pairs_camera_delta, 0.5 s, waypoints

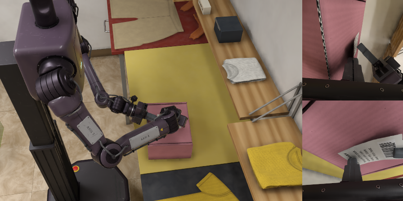R 127 97 1588, 24 19 95, -90 -33 29, 0. L 34 93 1593, 94 35 6, 28 -64 -71, 0. Base. Camera 1397, -1 -66 -75

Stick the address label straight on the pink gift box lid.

R: position x=+0 y=+4 z=+5 rotation rx=-0.1 ry=+0.0 rz=+0.0 grip=+1 | L: position x=+0 y=+0 z=+0 grip=-1 | base forward=+0 left=+0 turn_left=+0.0
